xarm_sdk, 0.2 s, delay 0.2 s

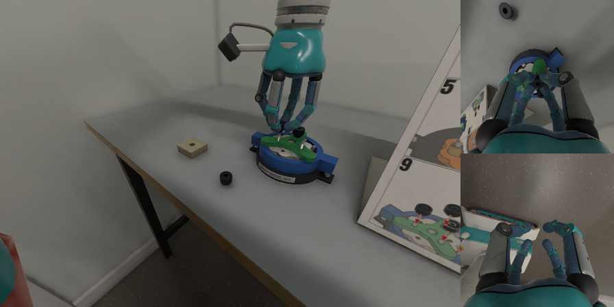R -155 -410 452, -2 0 -100, -89 45 2, 30, tips 0 -22 123, 21 0 123, 0 22 123, -21 0 123. L 414 128 901, 0 1 -100, 8 100 1, 14, tips 0 15 122, 13 0 123, 0 -13 123, -14 0 123. Base. Head 34 34. Camera 150 50 1017, 68 47 -57, 56 -83 0
right.set_servo_cartesian([-154.9, -410.2, 451.5, 179.1, -0.4, -116.5])
right.set_gripper_position(202)
right.move_thumb(0.0, -21.9, 123.3)
right.move_index(21.1, 0.0, 122.9)
right.move_middle(0.0, 21.5, 123.0)
right.move_ring(-21.1, 0.0, 122.9)
left.set_servo_cartesian([413.9, 127.9, 900.9, 179.7, -0.2, 175.2])
left.set_gripper_position(94)
left.move_thumb(0.0, 14.5, 122.4)
left.move_index(13.0, 0.0, 123.5)
left.move_middle(0.0, -12.9, 123.2)
left.move_ring(-14.1, 0.0, 123.1)
base.move(0.0, 0.0, 0.0)
head.move(34.4, 34.4)

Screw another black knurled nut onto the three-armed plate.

right.move_thumb(0.0, -22.0, 123.3)
right.move_index(21.4, 0.0, 123.3)
right.move_middle(0.0, 21.4, 123.7)
right.move_ring(-21.4, 0.0, 123.3)
left.set_servo_cartesian([414.6, 125.5, 892.2, 179.6, -0.2, 176.7])
left.set_gripper_position(2)
left.move_thumb(0.0, 3.7, 116.4)
left.move_index(-6.9, 0.0, 112.1)
left.move_middle(0.0, 6.0, 112.3)
left.move_ring(3.9, 0.0, 112.9)
head.move(34.3, 34.4)
